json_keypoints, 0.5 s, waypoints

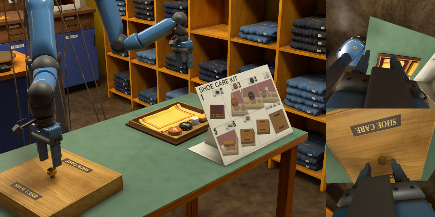R 381 -625 119, 1 0 -100, 96 -28 1, 60. L 470 323 183, 10 3 -99, 93 -36 9, 60. Base. Camera 1227 -1589 767, -39 85 -37, 91 41 -3
{"right": {"points": [380.5, -624.3, 238.6, 343.0, -613.4, 118.3, 419.5, -635.9, 118.8]}, "left": {"points": [457.6, 319.8, 302.0, 506.9, 308.8, 186.1, 432.7, 337.2, 179.3]}, "base": [0.0, 0.0, 0.000]}

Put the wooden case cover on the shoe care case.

{"right": {"points": [385.1, -627.9, 192.6, 347.6, -617.0, 72.3, 424.1, -639.5, 72.8]}, "left": {"points": [457.5, 319.8, 302.1, 506.8, 308.8, 186.2, 432.7, 337.3, 179.3]}, "base": [0.0, 0.1, 0.000]}
